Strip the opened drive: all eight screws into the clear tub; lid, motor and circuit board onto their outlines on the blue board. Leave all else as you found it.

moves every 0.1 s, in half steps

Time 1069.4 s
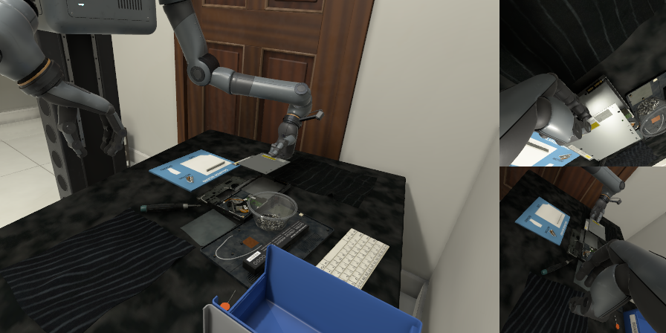C526 R434560380500600500574500567027t517525624i526569625m506569625r485569621e330507372 L529594460443514419492401489000t515459623i524449625m506448623r487458557e467541514

L440502536e437514536
L440502536500498500500e440508550
L435502537e437502547
L437502539e438500537
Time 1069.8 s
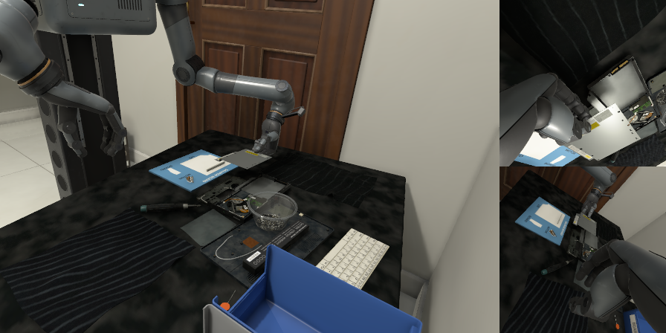C526 R434560380500600500574500567027t517525624i526569625m506569625r485569621e330507372 L516595468445515418491401488000t515459623i524449625m506448623r487458557e453543523

L438502537e444494546
L437502536500500503500e444488549
L435502537
L435502537
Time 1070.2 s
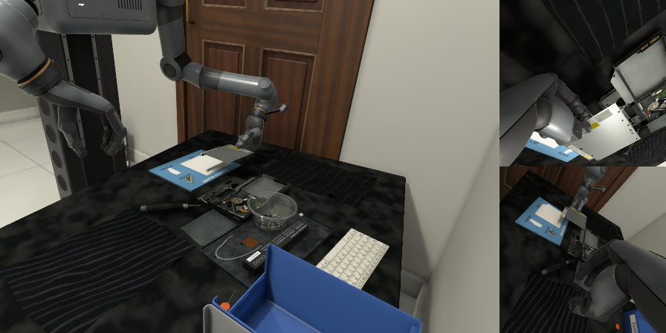C526 R434560380500600500574500567027t517525624i526569625m506569625r485569621e330507372 L502595476445514418492401488000t515459623i524449625m506448623r487458557e440541532

L438502537e439484530
L438502537500500500500e447474546
L440502536e449472540
L445502533e451476524
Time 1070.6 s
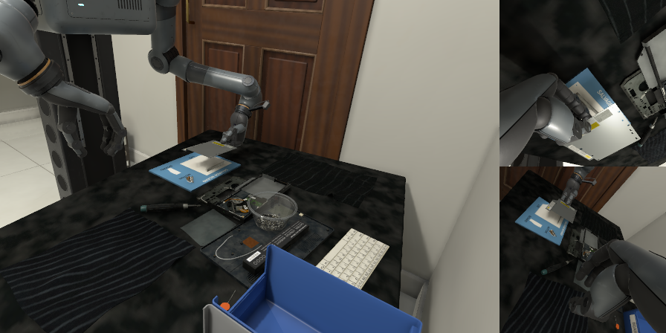C526 R434560380500600500574500567027t517525624i526569625m506569625r485569621e330507372 L489595484445514418492401488000t515459623i524449625m506448623r487458557e427536540

L459502524t509463478r500499499
L473500516500498500500
L487500507
L497500503499500501500
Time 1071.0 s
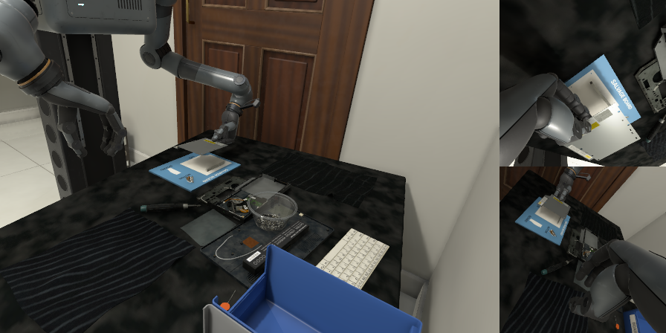C526 R434560380500600500574500567027t517525624i526569625m506569625r485569621e330507372 L482596488446515417492401488000t516459623i524449625m506448623r486457556e421534541

hold
hold
L503504503501500499500
L506508508503500497500
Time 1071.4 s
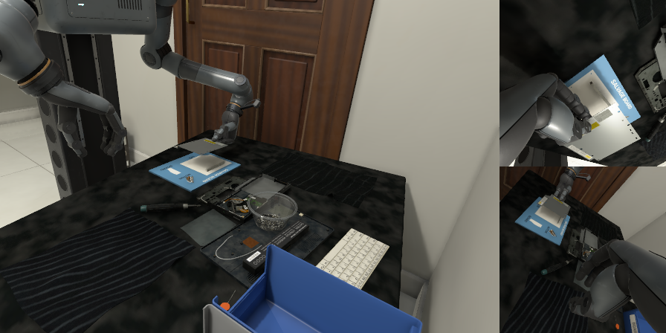C526 R434560380500600500574500567027t517525624i526569625m506569625r485569621e330507372 L482596488446514417492401488000t516459623i524449625m506448623r486457556e421534541

L511512514506500497500
L517516520508500494500
L519520521511500491500
L516520518514500491500
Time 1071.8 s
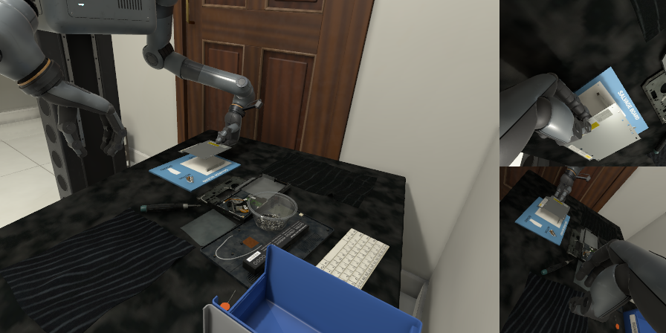C526 R434560380500600500574500567027t517525624i526569625m506569625r485569621e330507372 L486600492447521418488402482000t516459623i524449625m506448623r486457556e423534542

L510516513518500490500
L504512507521498487500
L500512503524500484500
L499510499527500484500
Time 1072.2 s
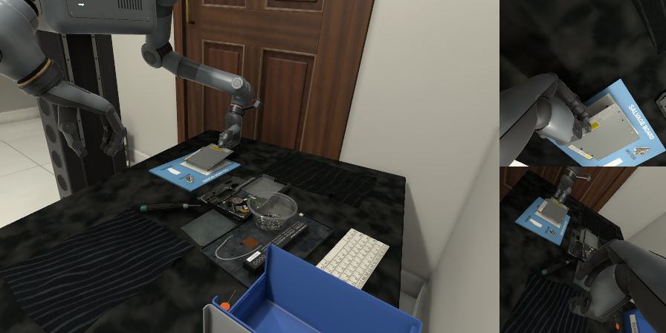C526 R434560380500600500574500567027t517525624i526569625m506569625r485569621e330507372 L487603494450539423479408467000t516459623i524449625m506448623r486457556e421533543

L497508497528500483500
L497508497527500481500
L497508497525500483500
L497508497527500484500
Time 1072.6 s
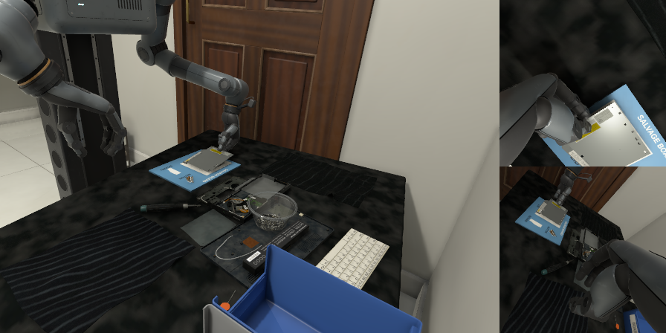C526 R434560380500600500574500567027t517525624i526569625m506569625r485569621e330507372 L487606494456560433468420450000t516459623i524448625m506447624r486457556e417531543

L497506497527500484500
L497506497524500484500
L497506497518500487500
L499506499514500491500t509464479i498526486
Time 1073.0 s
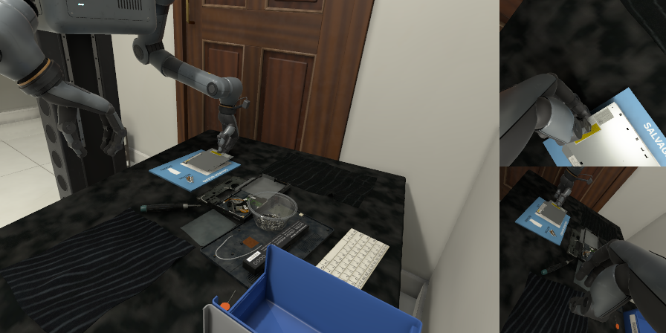C526 R434560380500600500574500567027t517525624i526569625m506569625r485569621e330507372 L487607494464574444460433438000t516458622i524446626m506446624r486457556e414531542

L499504499
hold
hold
L497504497501498499500t509465480i498528486m500519488
